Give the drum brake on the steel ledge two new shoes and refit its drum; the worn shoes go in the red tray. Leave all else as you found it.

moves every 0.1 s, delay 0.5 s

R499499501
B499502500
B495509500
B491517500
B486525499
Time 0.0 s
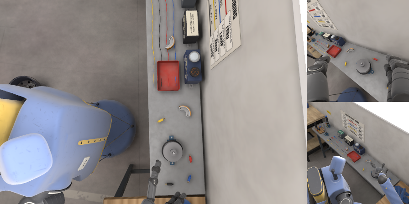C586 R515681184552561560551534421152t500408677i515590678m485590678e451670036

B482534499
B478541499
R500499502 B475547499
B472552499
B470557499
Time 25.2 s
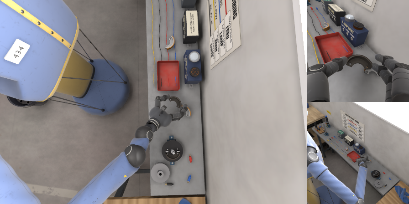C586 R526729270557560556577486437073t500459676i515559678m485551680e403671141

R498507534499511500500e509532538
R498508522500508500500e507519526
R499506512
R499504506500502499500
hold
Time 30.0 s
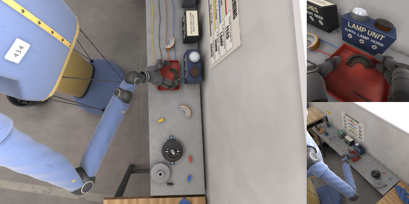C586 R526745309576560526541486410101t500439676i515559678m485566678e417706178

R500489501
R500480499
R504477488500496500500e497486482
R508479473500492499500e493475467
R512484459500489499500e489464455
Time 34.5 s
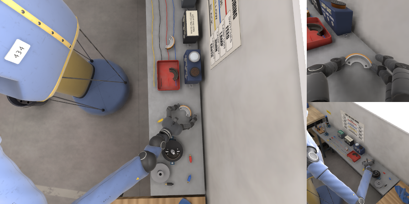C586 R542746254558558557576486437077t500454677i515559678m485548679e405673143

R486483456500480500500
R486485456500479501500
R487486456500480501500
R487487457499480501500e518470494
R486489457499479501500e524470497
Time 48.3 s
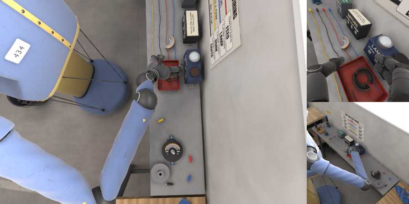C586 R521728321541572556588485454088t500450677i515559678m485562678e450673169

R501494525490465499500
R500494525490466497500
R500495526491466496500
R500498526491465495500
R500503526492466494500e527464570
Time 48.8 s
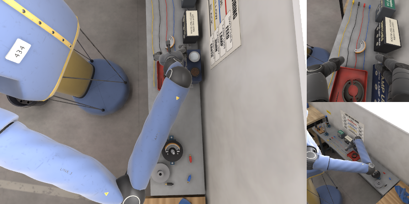C586 R521725333500584554597488519088t500450677i515559678m485563678e479652188

R499510525493468493500e520463564
R498519522495471493500e515465559
R499524516497478494500e509478546
R499523508498488496500
R499517503499495498500
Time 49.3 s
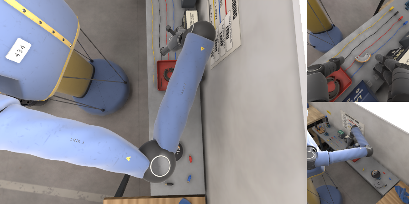C586 R521723346476592531564491576088t500450677i515559678m485563678e501631221

R499509500
R499504500
hold
hold
hold
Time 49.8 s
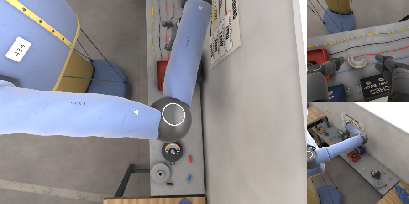C586 R521734355476596512523494597088t500450677i515559678m485563678e508618248

hold
hold
hold
R499499499
hold
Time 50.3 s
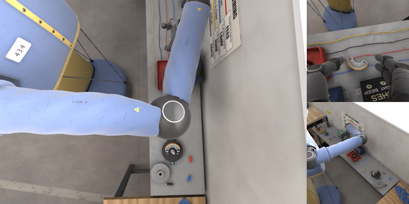C586 R521737355476597511522494597088t500450677i515559678m485563678e508620249

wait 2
R499503501500502500500t500490500m500496500
R499508502501505500500
R499513502501504499500
R498516501500503499500
R498514500
R499511500
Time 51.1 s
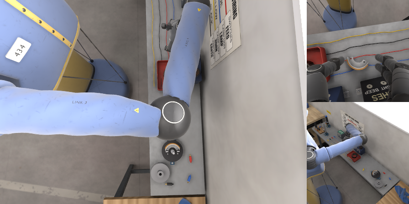C586 R521737355476597511522494597088t500450677i515559678m485563678e508620248

R499507501
R499503501
hold
hold
Rt500509500i500510500m500489500
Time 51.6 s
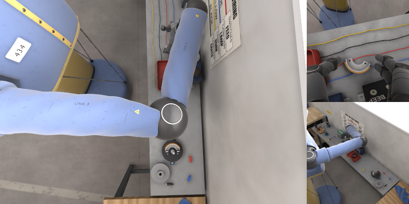C586 R521743355477597513528493596096t500441677i515559678m485559678e507626248

Rt500514500m500484500
Rt500521499i500510500m500484500
Rt500516499i500507500m500487500
Rm500486499
Rm500484498
hold
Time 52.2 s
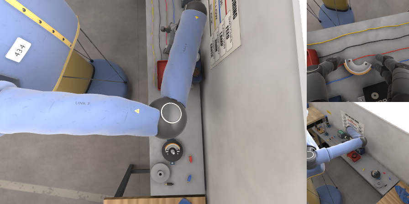C586 R521746355478597513528493596095t500442677i515560678m485557678e506627248

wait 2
R499489498
R499478493500501500500
R500473480500504500500e499484472
R500474465500507500500e497484459
R501477454500509501500e493488449
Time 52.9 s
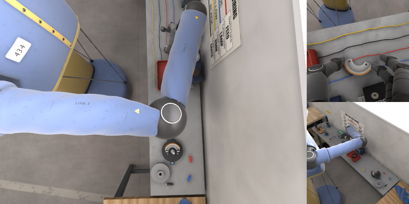C586 R521746355478597513528493596083t500454677i515572678m485548679e506627248

R501481448500511501500e488493441
R501486446500511501500e485495441
R501489445500511501500e483495443
R501491447500511500500
R500492446499511500500
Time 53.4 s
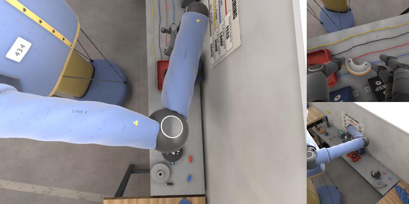C586 R521736347479597515533493594083t500454677i515572678m485548679e506621237

R500492445499511501500
R501492446500512501500e474496450
R501492447500512501500e473493453
R501491446499511500500
R501492446499511500500
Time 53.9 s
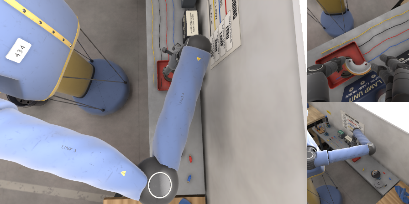C586 R522729318483597520552492585083t500454677i515572678m485548679e497618205

R501492446500511500500
R501491447500511500500e468494461
R501491446499511501500e465491462
R501491447499511501500e466494466
R501492447500512500500e465495467
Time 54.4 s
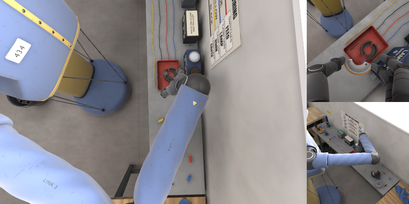C586 R523725290486596523568493573083t500454677i515572678m485548679e482615178

R501492446500512500500e463495468
R501492446499511500500e465494472
R502491446499511500500e467494475
R501492446499511500500e465497476
R501493447499511500500e467496479
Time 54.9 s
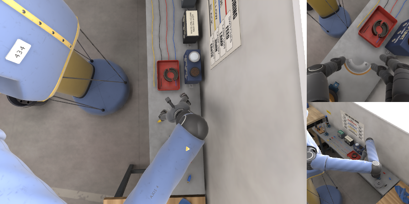C586 R523721257492596525583493555083t500454677i515572678m485548679e463611156

R500495447499511500500e468496481
R501497447499512500500e470499483
R500503450500511500500e473503485
R501518465500507500500e483510492
R500532486499503500500e495518499
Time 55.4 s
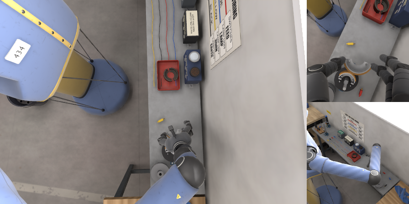C586 R524717227498596526593493536083t500454677i515572678m485548679e443608140

R500532498e501517502
R500523501e501511502
R499514502e502507502
R498505502
hold
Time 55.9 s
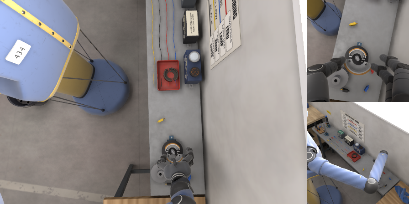C586 R524719200502596527598493518083t500454677i515572678m485548679e428608132

R499500501
hold
hold
hold
hold
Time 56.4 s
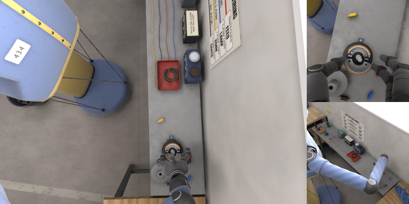C586 R525731199502597526598493517083t500454677i515572678m485548679e429614133

R499497502
R499497503
hold
hold
hold
R500503502498499499500
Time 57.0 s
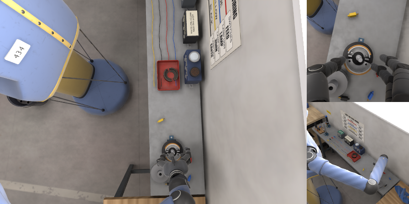C586 R525731199502597526598493517083t500454677i515572678m485548679e429614133

R500506503497498497500
R499507503
R499507502
R500506501
R500503501
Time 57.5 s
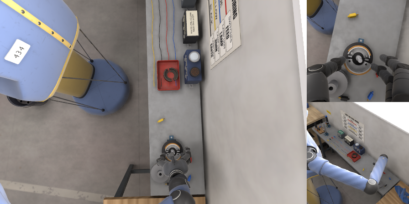C586 R525731199503597525598493517083t500454677i515572678m485548679e429614133

hold
R499499502
hold
hold
R499503501
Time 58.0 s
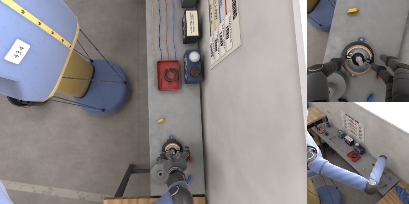C586 R525736200504597523598491519083t500454677i515572678m485548678e430616134

R499506501
R499504502
hold
hold
Rt500480500m500516500
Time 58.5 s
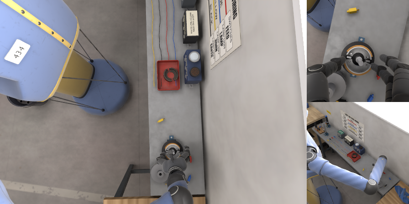C586 R525736200505597523598491518083t500454677i515572678m485548678e430616134

Rt500478499
Rt500478499m500516500
Rt500490499m500510499
Rt500502500m500501499
Rt500507501m500498500
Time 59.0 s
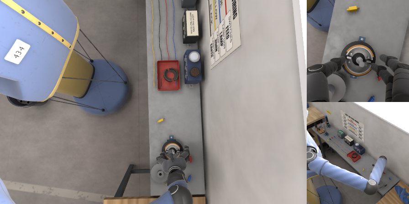C586 R525738200504597523598491518083t500454677i515572678m485548678e430617134

R500499501t500507500m500496500
hold
Rt500502500
Rt500501500
hold
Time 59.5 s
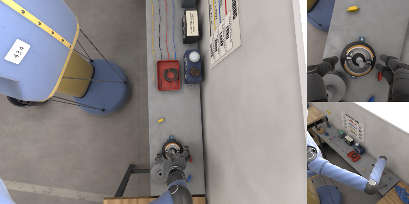C586 R525738200504597523598491519111t500434676i515572678m485564678e430617134

hold
R499488501t500491500i500496500m500507500
R499479500
R495476493505500501500
R491480485510500502500e477494489
R488485477515501502500e470498487
R486491474518501502500e469505488
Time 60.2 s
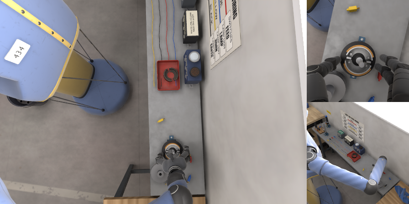C586 R525738200504597523598491519104t500440677i515572678m485561678e430617134

R485496472519501502500e473509490
R485498472520501502500e476511493
R485499472520501502500e482511496
R485501473519501502500
R485504476517501503500
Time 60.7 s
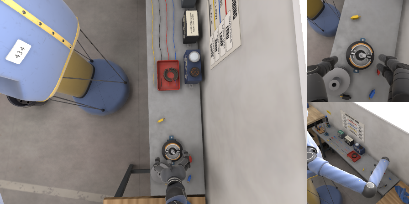C586 R521728194503593536598490517114t500431677i515568678m485567678e421614129

R487506479515501502500
R490507484512501502500
R493508489508501501500
R496506496505500500500
R497504499
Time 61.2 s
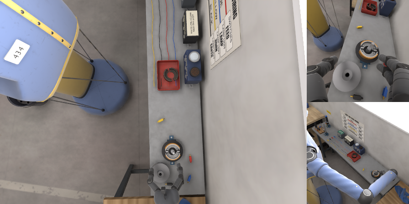C586 R514727181502577563599488512114t500431677i515568678m485567678e409618126

R499501501
hold
hold
hold
R499507502
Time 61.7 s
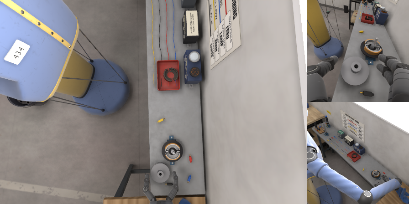C586 R509731171501560580599488508114t500431677i515568678m485567678e409624127

R499516502500500501500
R499521502
R499520501
R498517501
R499512501
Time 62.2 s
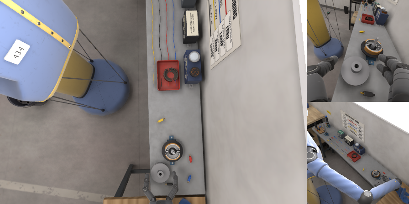C586 R509732171501560580599488508114t500431677i515568678m485567678e410624127

R499508502
R499504502e507501502
hold
hold
hold
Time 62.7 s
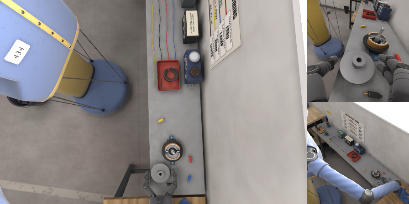C586 R509743171500560580599489508114t500431677i515568678m485567678e414629129

Rt500513500m500490500
Rm500483501
Rm500483501
Rt500507499m500484500
Rt500510499m500484500
hold
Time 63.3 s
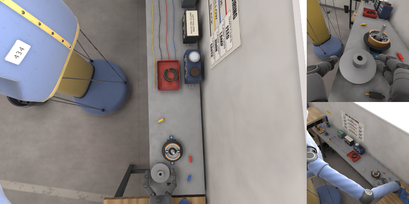C586 R508745171500560580599489508114t500431677i515568678m485567678e415630129

hold
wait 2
R500488502
R501476504
R505464511
R509457518
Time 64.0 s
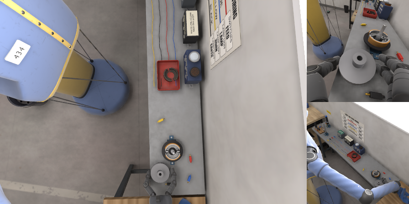C586 R508745171500560580599489508101t500440676i515568678m485559679e414630129

R512456526
R516457532e504489500
R519459536e508490502
R520464538e510494504
R521477540500500499500e515502505
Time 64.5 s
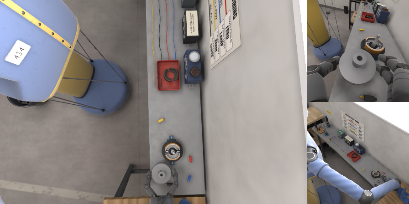C586 R510734174501560580599489508101t500440676i515568678m485559679e412626128

R520493538e517509508
R513512525e517513508
R505525512e512515507
R500527503e508513505
R499521501
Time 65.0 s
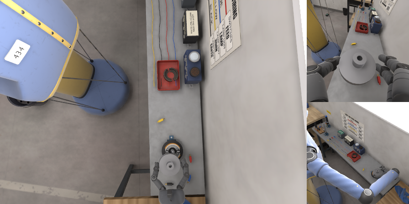C586 R520714192500561579599489508101t500440676i515568678m485559679e412621127

R498512501
R499505501
R500501501
hold
R499498501
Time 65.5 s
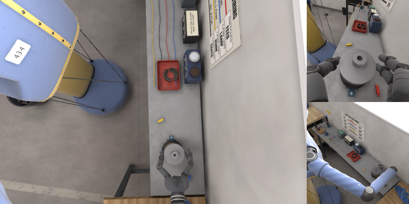C586 R525722201500560580599489508101t500440676i515568678m485559679e419626130

hold
hold
hold
R500500501
R500503501501500499500
